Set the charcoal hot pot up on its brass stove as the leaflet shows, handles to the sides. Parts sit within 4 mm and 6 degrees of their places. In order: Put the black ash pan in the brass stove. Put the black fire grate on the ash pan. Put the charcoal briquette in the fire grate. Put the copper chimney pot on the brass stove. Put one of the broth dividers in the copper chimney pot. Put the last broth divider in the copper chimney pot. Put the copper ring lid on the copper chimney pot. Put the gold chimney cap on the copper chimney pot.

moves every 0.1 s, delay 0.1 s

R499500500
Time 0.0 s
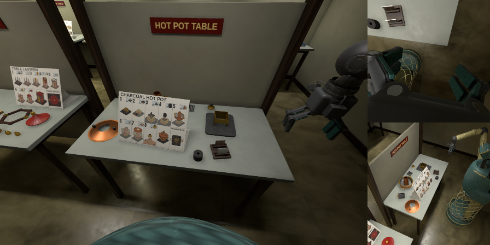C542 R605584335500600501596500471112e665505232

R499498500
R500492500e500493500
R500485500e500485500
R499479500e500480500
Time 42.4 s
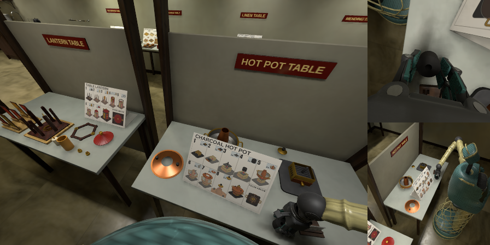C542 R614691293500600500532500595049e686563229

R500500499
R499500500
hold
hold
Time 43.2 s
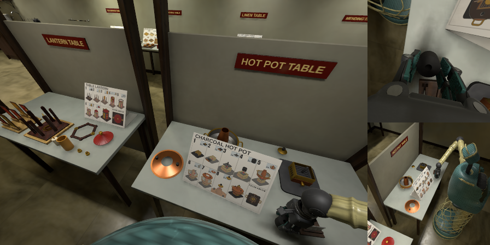C542 R616682296500600500532500595049e686560221

R526465529e499491487
R529470532
R531473533
R532475533
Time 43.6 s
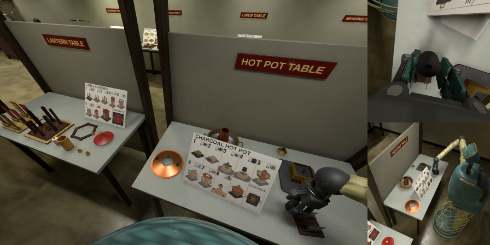C542 R629668309500600500532500595049e685556218

R532476534e498488508
R532477535e497488513
R532479535e497487515
R533479536e497488516
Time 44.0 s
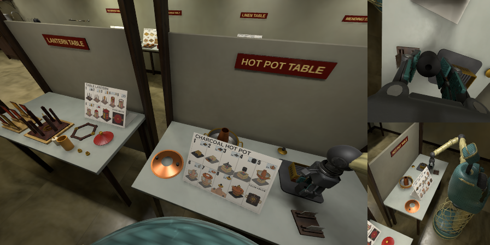C542 R643658324500600500532500595049e684550223

R533481537e496487521
R533483537e495487524
R534487537e495490525
R535493537e495494527
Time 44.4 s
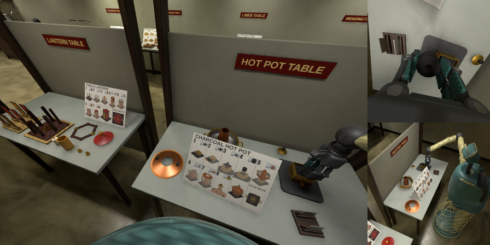C542 R658650341500600500532500595049e682545233

R533505535e495499531
R528516531
R517523519
R507523507
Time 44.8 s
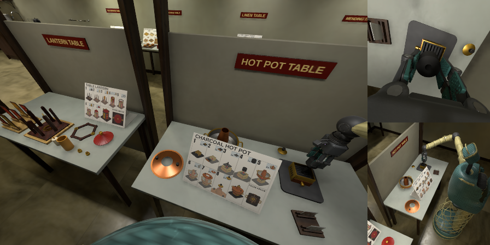C542 R670656353499600499532501595049e679545246

R502514501
R499504499
hold
hold
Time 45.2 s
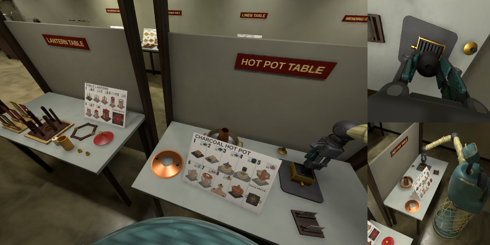C542 R671660354500600500532500595049e680547248

hold
hold
hold
R500508499
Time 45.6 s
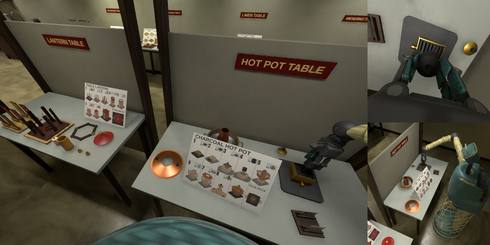C542 R671660354500600500532500595049e679547248

R500516499
R500521499e500508507
R499522500500500499500e500510508
R499523499
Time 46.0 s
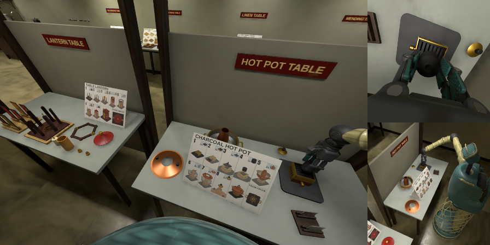C542 R671669354501600500532500595049e679550251

R499520500
R499516500
R498511500
R499505500
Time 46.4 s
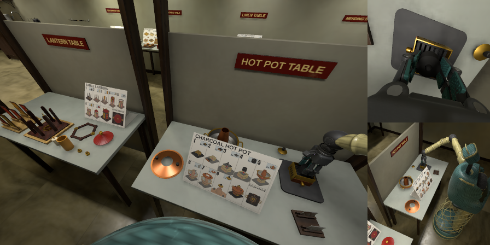C542 R671676354501600500532500595049e679552254

hold
hold
R499499500500500500517
hold
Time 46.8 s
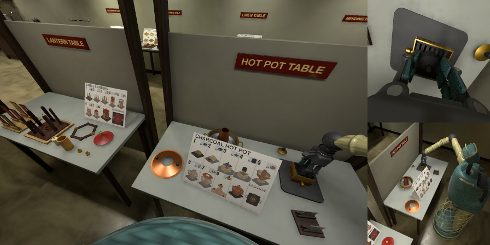C542 R671677354501600500532500595052e679552254

hold
hold
hold
hold
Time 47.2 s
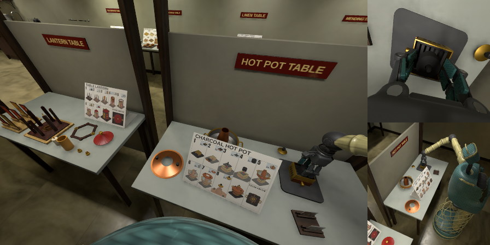C542 R671677354501600500532500595066e679552254

R499487500
R498473501e501492491
R492466505e500489492
R483466509500500500530e497486499
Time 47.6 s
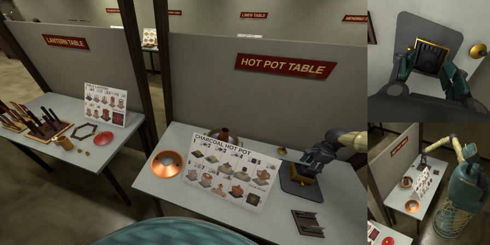C542 R670667355501600500532500595066e679549251

R470471517e493485512
R460478524e489485524
R455485526e486486532
R454489527e484488534
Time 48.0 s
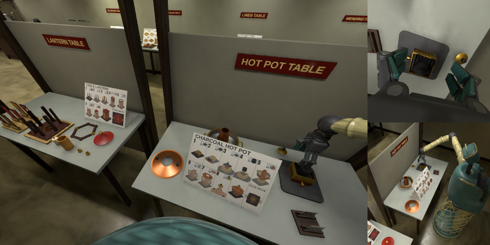C542 R654657364501600500532500595096e675542260

R453492527e483490535
R452494527500499501500e481492537
R453495528e480493536
R452495528e478495537
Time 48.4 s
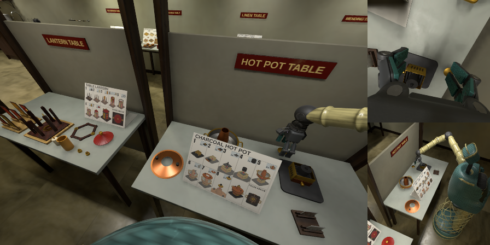C542 R633654376500600500532500595096e666538276

R452496528e477496536
R452497528e475497537
R453497528500499500500e474498536
R453497527e473499535
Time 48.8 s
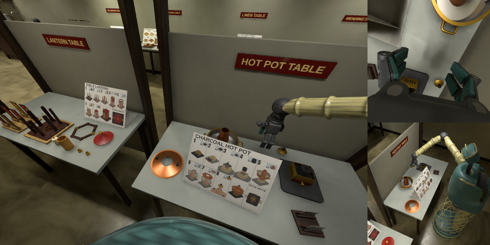C542 R612653388501600499531500595096e655537293

R453498527e472499533
R453497527e471500532
R453498528e470502531
R452498528e468503531
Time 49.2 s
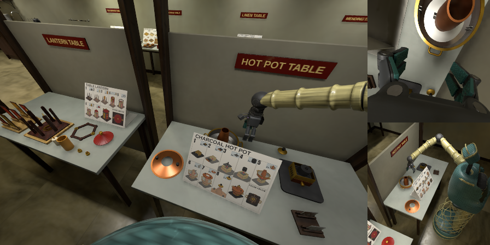C542 R591652401500600499531501595096e642537308

R453497527501499500500e468503529
R455497526e468504527
R464498521e473505522
R473499515
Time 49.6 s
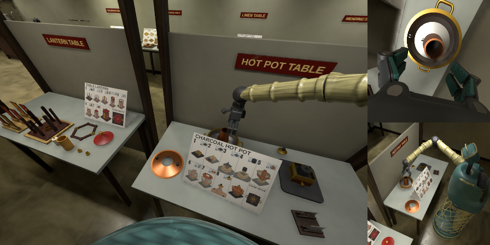C542 R573651412501600500530500595096e628539320

R487499507
R496499502
hold
hold
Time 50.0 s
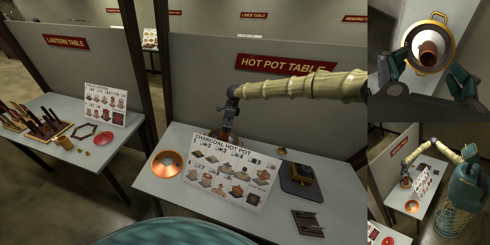C542 R569651414500600500530500595096e625539322

hold
hold
hold
R502500499
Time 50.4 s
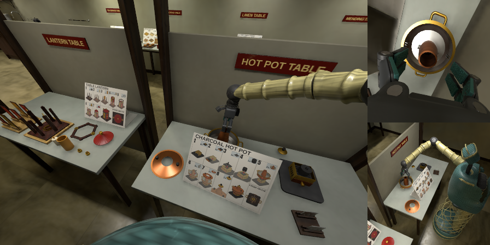C542 R569651414500600500530500595096e625539322

hold
R501500500
hold
hold
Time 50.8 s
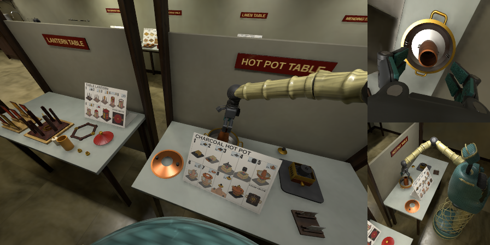C542 R570651414500600500530500595096e625539322

hold
R499511499500500500497
R498522498
R498529499
